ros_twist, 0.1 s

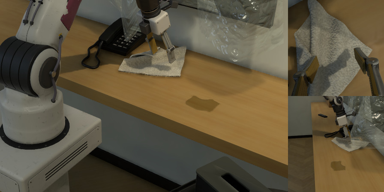R 667 25 809, 32 -9 -94, -26 -97 0, 79. Camera -637 -726 1587, 71 45 -54, 55 -84 3

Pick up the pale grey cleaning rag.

twist: {linear: {x: 0.004, y: 0.003, z: -0.009}, angular: {x: 0.00, y: 0.00, z: 0.00}}
gripper: {position: 0.079}
